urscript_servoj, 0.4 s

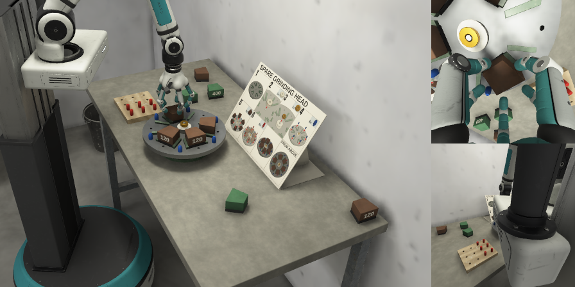R joints -17 33 131 1 16 -103, 417 113 134, 0 0 -100, -49 87 0, 74, tips 0 -45 147, 41 -12 147, 26 37 147, -25 37 147, -41 -13 147. Torso joints 822. Base. Camera 629 -1442 1082, -3 81 -58, 100 5 2
servoj([-0.3013, 0.5723, 2.2913, 0.0108, 0.2764, -1.7911])
rq_move(136)
set_thumb([0.000, -0.045, 0.147])
set_index([0.041, -0.012, 0.147])
set_middle([0.026, 0.037, 0.147])
set_ring([-0.025, 0.037, 0.147])
set_little([-0.041, -0.013, 0.147])
set_torso([0.822])
set_base([0.000, 0.000, 0.0000])

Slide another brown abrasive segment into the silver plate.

servoj([-0.4445, 0.5074, 2.2130, 0.0042, 0.4230, -1.5671])
rq_move(127)
set_thumb([0.000, -0.048, 0.147])
set_index([0.046, -0.014, 0.147])
set_middle([0.029, 0.040, 0.147])
set_ring([-0.028, 0.040, 0.147])
set_little([-0.046, -0.015, 0.147])
set_base([0.000, 0.000, 0.0005])
